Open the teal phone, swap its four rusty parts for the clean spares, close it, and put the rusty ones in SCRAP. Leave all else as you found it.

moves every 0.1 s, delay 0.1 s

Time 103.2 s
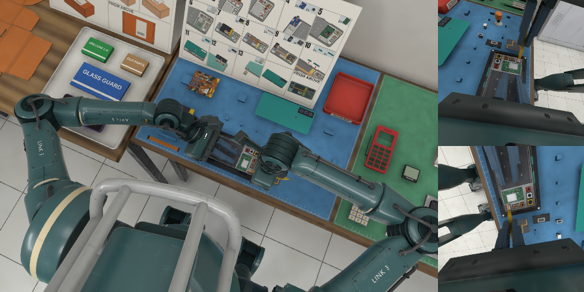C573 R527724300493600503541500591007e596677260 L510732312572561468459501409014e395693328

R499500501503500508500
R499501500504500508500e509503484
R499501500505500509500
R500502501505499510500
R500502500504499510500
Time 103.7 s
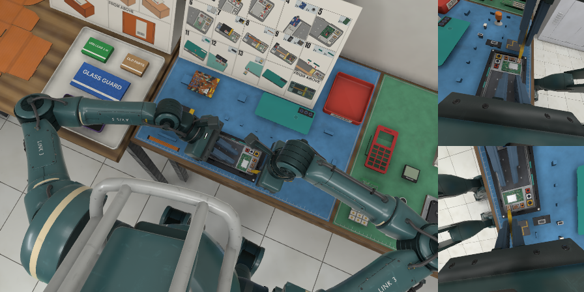C573 R527724300478597509540500591007e600678252 L510732312572561468459501409014e395693328

R500503500504500510500
R500503500505500510500
R500502500503500506500
hold
hold
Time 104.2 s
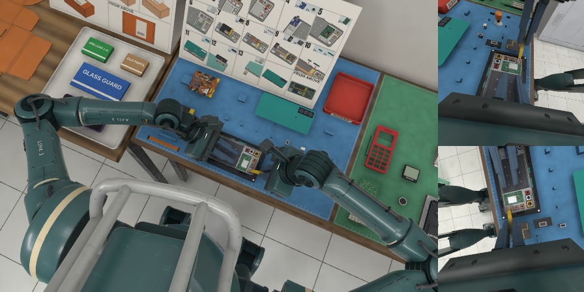C573 R527725300463591516540500592007e604682241 L510732312572561468459501409014e395693328

hold
hold
L502497498
L506491494
L513492488
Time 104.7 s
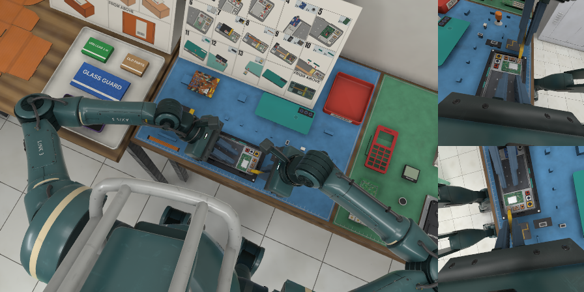C573 R527725300463591516540500592007e604682241 L510731311572561468459500409014e396693328

L517498484500499500500
L518501484
L517502488
L514502493
L509502496
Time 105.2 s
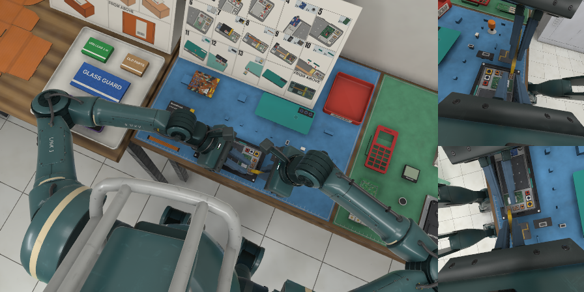C573 R527725300463591516540500592007e604682241 L518729304572561468459500409014e405694331

L505501498
hold
L500501500
hold
L500501500500500500493
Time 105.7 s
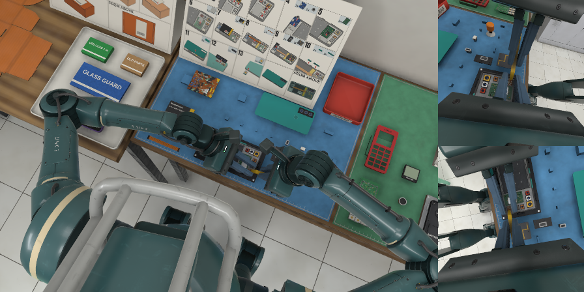C573 R527725300463591516540500592007e604682241 L522730303572561468459500409014e408695332

hold
hold
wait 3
R500500500
R505498498
R511496495
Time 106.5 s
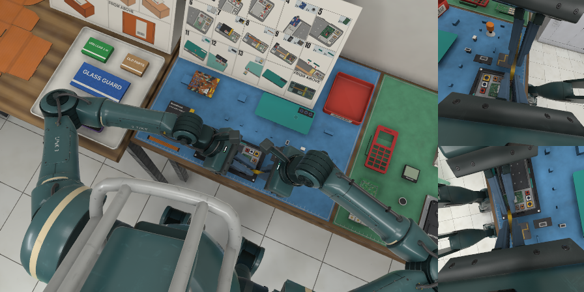C573 R527725300463591516540500592007e604682241 L522730303572561468459500409007e408695332

R513494494
R511494495 L499500501
L499497501
R502499499 L498493501
L497491501
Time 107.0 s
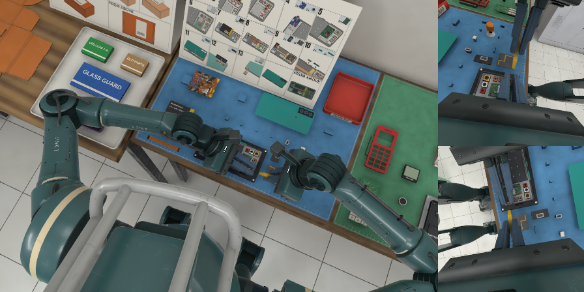C573 R532722297462591516540500592007e606680236 L522730303572561468459500409007e408695332

L497493501e497492502
L498496501
hold
hold
R499498502499500499500 L497499505501500502500
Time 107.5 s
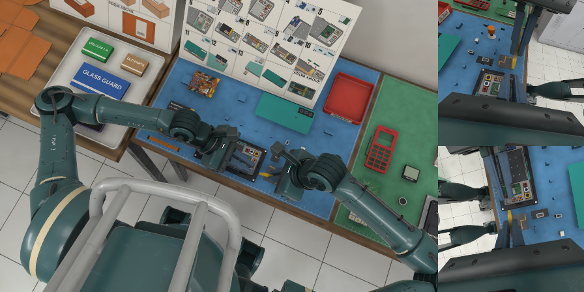C573 R533722297463591516540500592007e606680235 L520727303572561468459500409007e407692333

R498497504498500496500 L493499512501500503500
R496496507496500492500 L487499525502500506500
R495496508495500488500 L482500535504500508500
R494496510494500486500 L478500543505499510500
R493497510494500486500 L476500546505499511500
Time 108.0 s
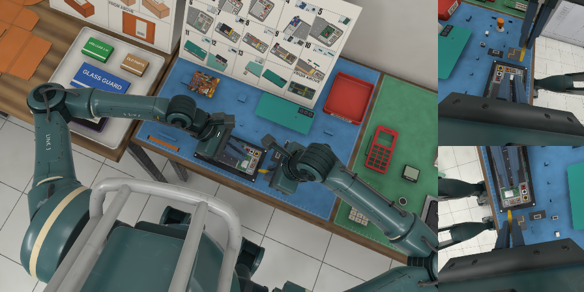C573 R531721300473596511540501592007e603678246 L515726314567568471459500409007e403688333

R494498508495500488500 L475500546505500511500
R496499506496500491500 L476501545505500511500
R498504503 L476500546505500511500
R499508501499500498500 L476500546504499511500
R500507500 L478500545505499510500
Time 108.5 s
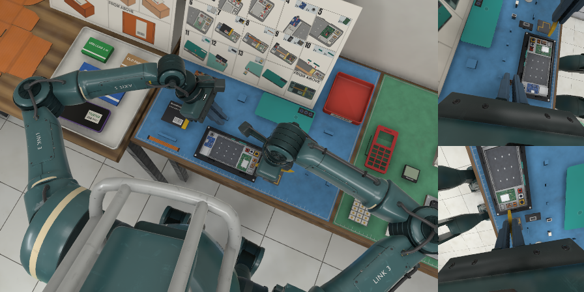C573 R529720304493600502540501592007e595674261 L501727339551583478460500408007e400681333

L479501541505500510500
L482501534504500508500
R500500500 L486501527503499506500
L491504516502499504500
L496506507501500502500
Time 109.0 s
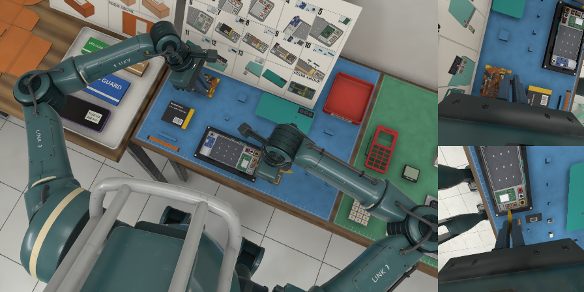C573 R529722304493600502540501592007e595675261 L490727360537592485461500408007e403678335

L499505503
hold
hold
hold
hold
L501504500e502498501
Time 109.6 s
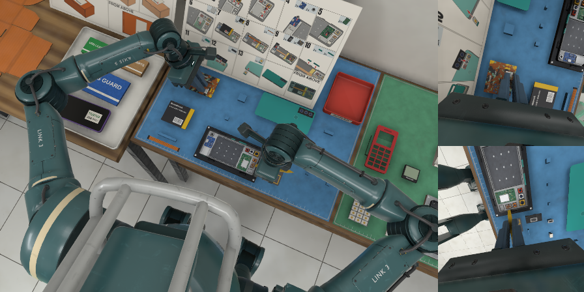C573 R529722304493600502540501592007e595675261 L489729362535593486461500408007e404678335

L501508500
L501508501500501500500
L501506501
L500503500
hold
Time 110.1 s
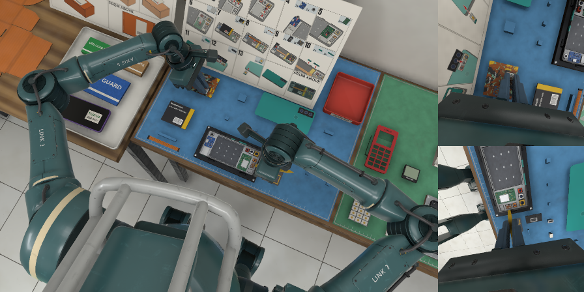C573 R529722304493600502540501592007e595675261 L489732362535593485460500408007e404678335

hold
hold
L500500500500500500511
hold
hold
hold
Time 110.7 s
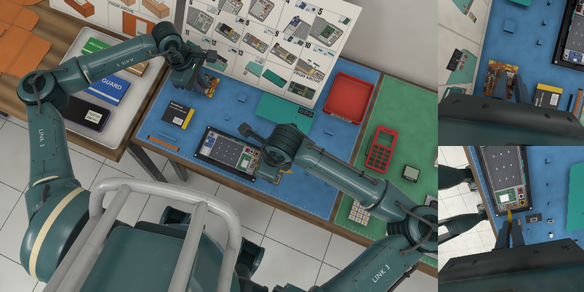C573 R529722304493600502540501592007e595675261 L489732362535593485460500408018e404678335

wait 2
L501495499
L501487497
L504485489499500498500
L509492477498500495500
L514498466496501492500
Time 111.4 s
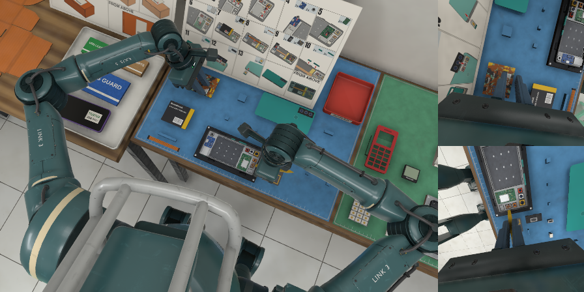C573 R529722304493600502540501592007e595675261 L490728360536592485460500408018e403677335

L517500457495500490500
L519500452495500488500
L519499452495500488500
L519499452494500489500
L519500453494501489500
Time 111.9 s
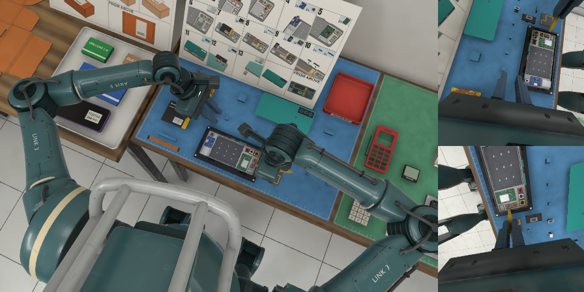C573 R529722304493600502540501592007e595675261 L500727337553582478460501408018e398682332

L517500456495501489500e498509497
L515500462496500490500
L512503470497500493500
L507509481498500496500
L504512491
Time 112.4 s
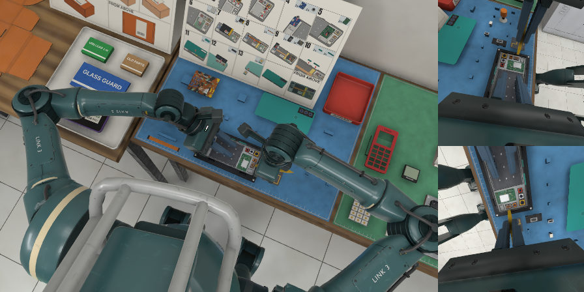C573 R529722304493600502540501592007e595675261 L509727314566569471460501409018e397687331

L502511497499500499500
L500509499
hold
hold
hold
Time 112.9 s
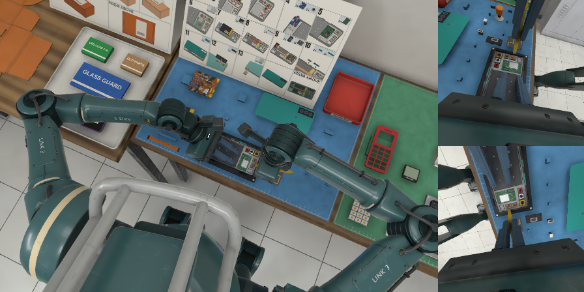C573 R529722304493600502540501592007e595675261 L510732312568567470460500409018e398690330

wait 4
R500502500
R500504500
R500505500501501500500
R500504501
R499503501
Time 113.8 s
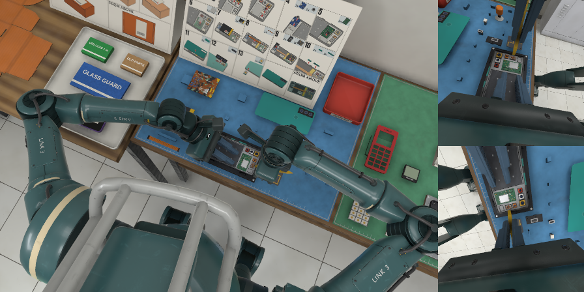C573 R529724304493600503541500591007e595676261 L510732312568567470460500409018e398690330

R498503501
R497503501
R498503501e499498502
R499503501501500503500
R500504500502500506500
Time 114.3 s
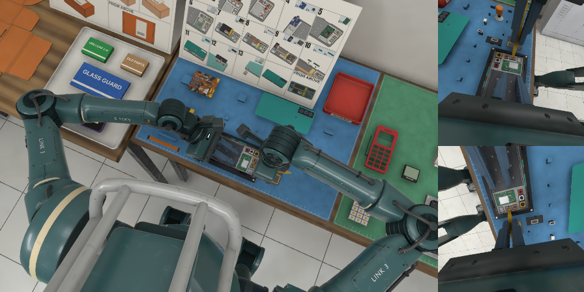C573 R528724304493600503541500591007e594676261 L510732312568567470460500409018e398690330

R500504500503500507500
R500503500503500506500
R501503500503500506500
R501503500503500506500
R500502500502500505500
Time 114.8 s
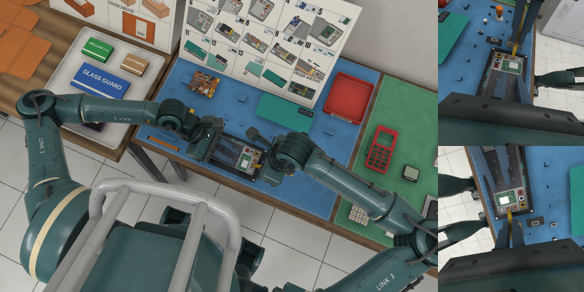C573 R528725304481598509541500591007e598678255 L510732312568567470460500409018e398690330

R499501500501500504500
R499500501501499503500
R499500501502499503500
R499500500502500504500
R499500500502500505500
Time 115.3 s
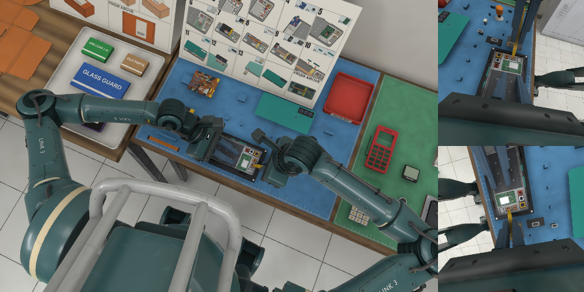C573 R529725304475596511540500591007e601680251 L510732312568567470460500409018e398690330

R499501501502500505500
R499501501502500505500
R499500501503500505500
R498500501503500504500
hold
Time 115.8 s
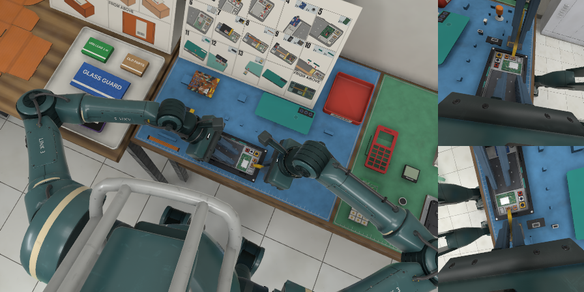C573 R529726304467593515541500591007e602681246 L510732312568567470460500409018e398690330

hold
R499501500500500501500
hold
hold
L503496499
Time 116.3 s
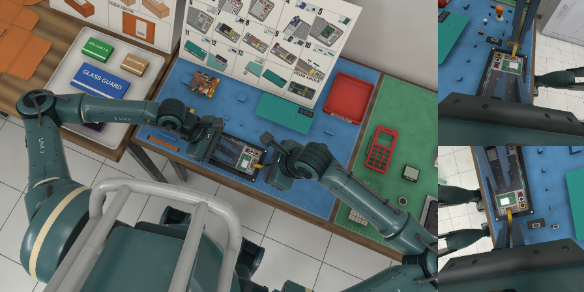C573 R529725304466593515541500591007e603682244 L510732312568567470460500409018e398690330

L508492498
L517494495
L522500493
L522503492
L518503492
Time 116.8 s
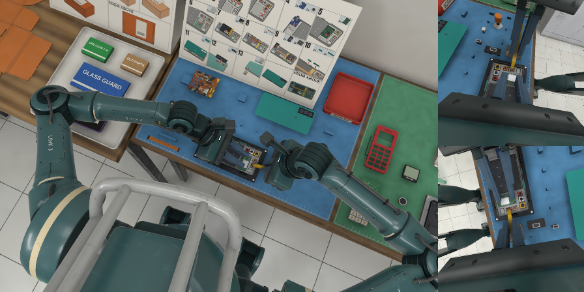C573 R529726304466593515541500591007e603682244 L518730309568567470459500409018e405691332

L514502494
L510502496
L505501498
hold
hold
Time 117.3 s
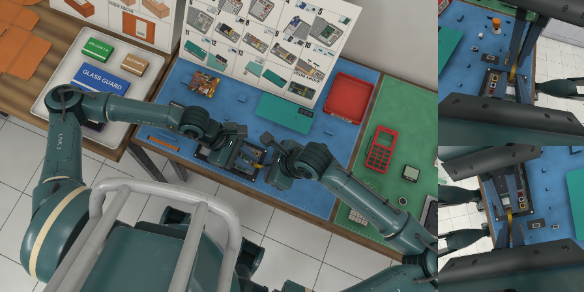C573 R529725304466593515541500591007e603682244 L523731307568567470460500409018e412693334

hold
L500500499500501500492
hold
hold
hold
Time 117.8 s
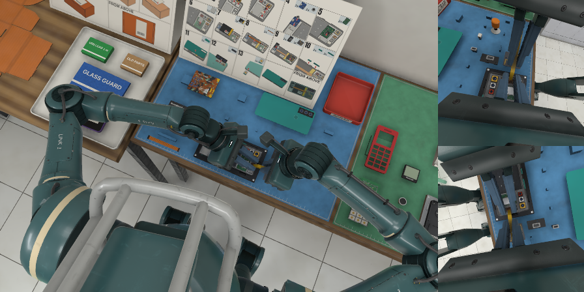C573 R529725304466593515541500591007e603682244 L523731306567567470459500409012e412693334

hold
hold
L500501500
R504498499
R510496496
R513494494
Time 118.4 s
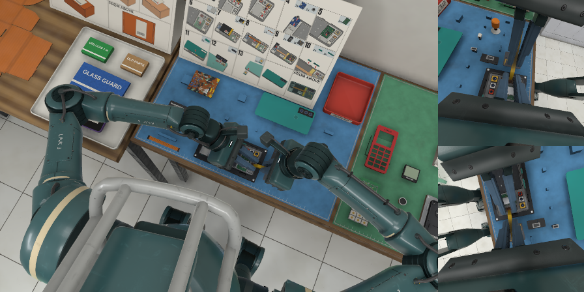C573 R529725303465593515541500591007e603682244 L523731306568567470459500409012e412693334

R511494495
R507496497 L500498501
L499494501
L498491501
L497492501
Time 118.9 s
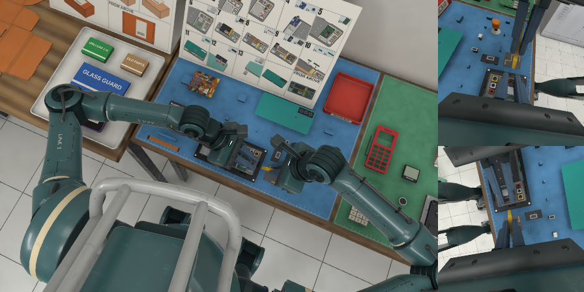C573 R534723301465592516541500591007e605680239 L523730307568567469459500409012e412692334

L498495501
hold
hold
R506501498501502503500 L497498505501500500500
R513502495503504507500 L493496513501500502500
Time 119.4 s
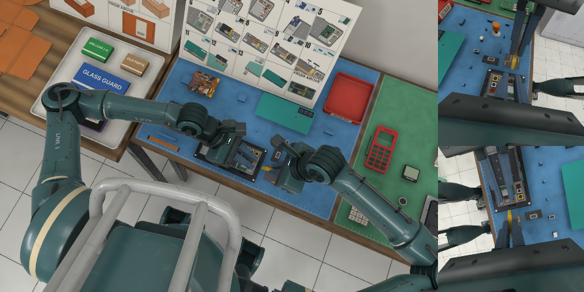C573 R534723301465593515541500591007e605680239 L522727307568567469459500409012e411691334

R520503493506506510500 L488497526502500505500
R524504491507507512500 L483499538503500506500e489486501
R525504490507508513500 L479500544503500507500
R525504490508508512500 L476500548504500509500
R522506492507506510500 L476500548504500509500
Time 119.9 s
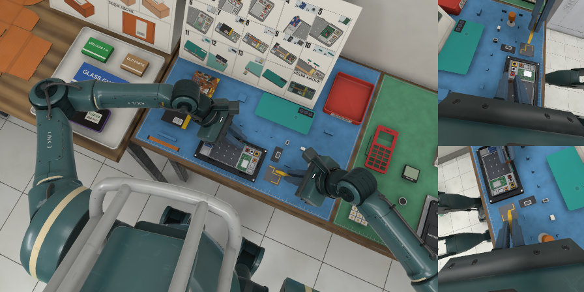C573 R545725297451582529551500586007e609680215 L514727323561574473459500409012e406685334

R518508493506505508500 L477500548504500508500
R512512496503504505500 L477501549504499509500
R505516498501502502500 L477500550504499509500
R501516499 L477501548504500508500
R500513499 L478501546504500508500
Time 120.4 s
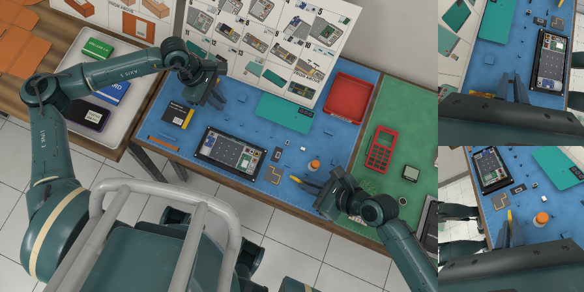C573 R553730295444572541559500581007e608678202 L501727351548585479460500409012e405680335

R500506500 L483500537503500507500
R500502500 L487501529503500506500
L492505517
L496507508
L499506503
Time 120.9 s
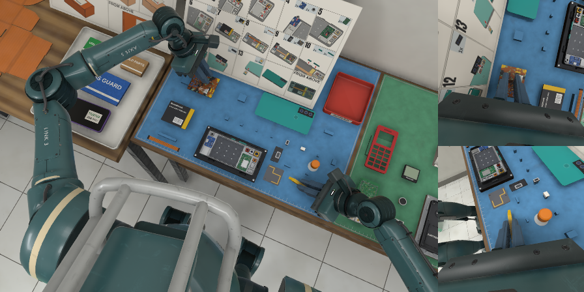C573 R553733295444572541559500581007e608679202 L492728369538591483459500409012e409678336

L500503501
L500501500501500501500
hold
hold
hold
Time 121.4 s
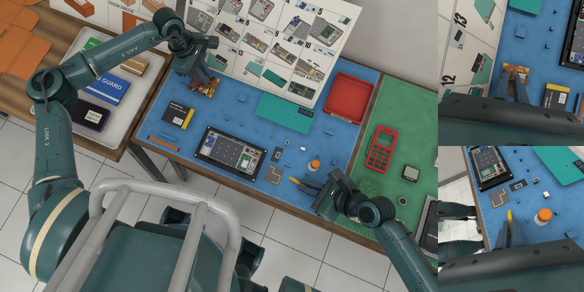C573 R553733295444572541559500581007e608679202 L491729370537592484459501409012e409678336

R500500500500500500500
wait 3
R500500500500500500515
R500500500500500500510
hold
hold
R500498500 L500502500
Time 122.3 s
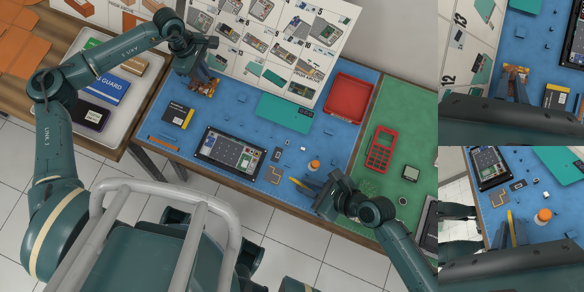C573 R553733295444571541559500581017e608679202 L491729370537592484459501409012e409678336

R500492500 L500506501500499500500
R500487500 L499508501
R500487500 L499508500500499500500
R500491500 L499506500
hold
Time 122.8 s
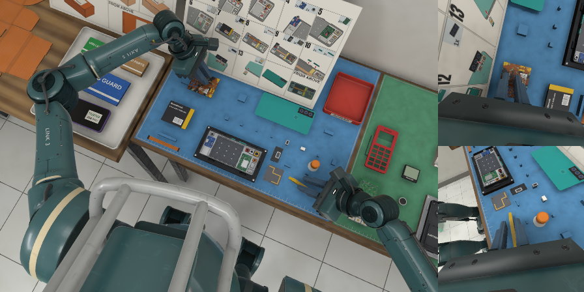C573 R553728294444572541559499581017e608678201 L491732370537592485460501408012e409679336

R500499501
hold
hold
L500500500500500500507
hold
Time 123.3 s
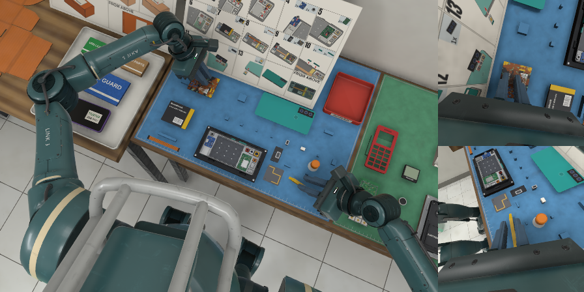C573 R553727295444572541559500581017e608678201 L491733370537592485461501408012e409680336

hold
hold
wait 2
L501496500
L502487499
L506482494499500499500
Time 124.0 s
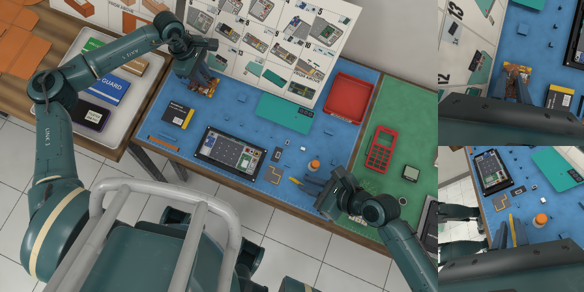C573 R553727295444571541559500581017e608678201 L491732370537592485461501408019e409680336

L516488486499500498500
L526496478499500498500
L534499471499500497500
L539500467498500496500
L541500466498501496500
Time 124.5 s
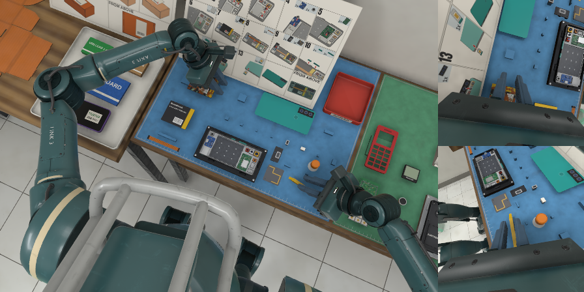C573 R553727295444572541559500581017e608678201 L504727359541589483461501408019e413679337

L541500466499501497500
L540500466499500497500
L540500465498500496500
L540500466498500496500
L540500467498500496500
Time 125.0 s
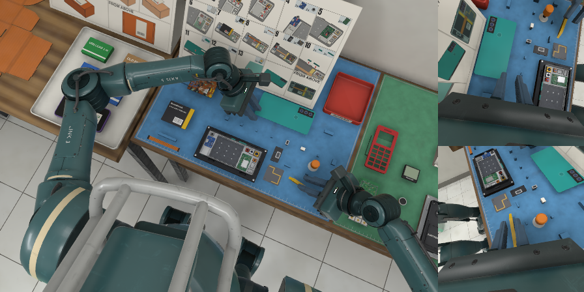C573 R553727295444572541559500581017e608678201 L527727339547586480460500408019e426682338

L538500468499501496500e530499498
L534500471499501497500e528499497
L527499477499500497500
L520502484
L510507492
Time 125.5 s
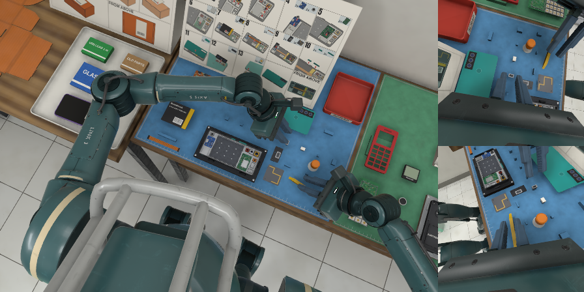C573 R553727295444571541559500581017e608678201 L546727324552582477459501409019e442683337

L504508497
L501505500
hold
hold
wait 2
L500505500
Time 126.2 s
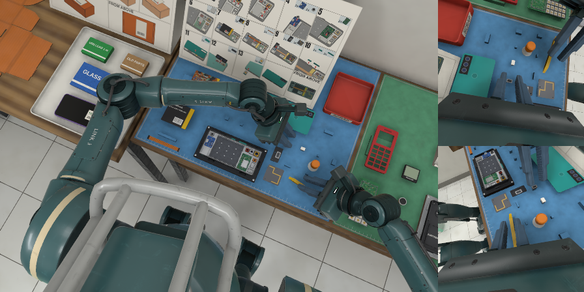C573 R553727295444571541559500581017e608678201 L548730323552582477459501409019e444684336

L500510500
L501510500
L501507500
L501504500499499500500
hold
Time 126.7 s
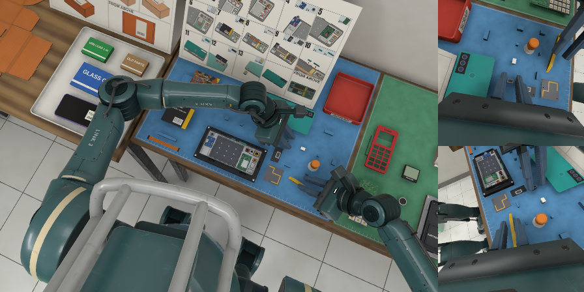C573 R553727295444571541559500581017e608678201 L548733323552582477459501409019e445686335

hold
hold
hold
L500500501500500500491
hold
L500500500
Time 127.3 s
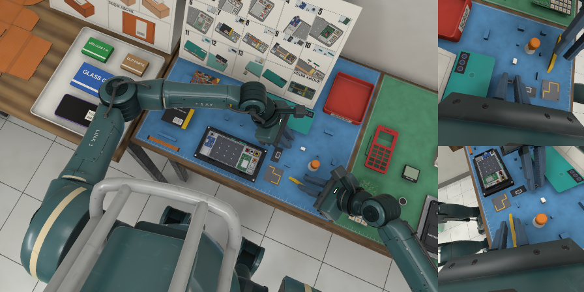C573 R553727295444571541559500581017e608678201 L548734323552582477460500408013e445686335

hold
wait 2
L499495500
L499486500
L494484496
L486489490
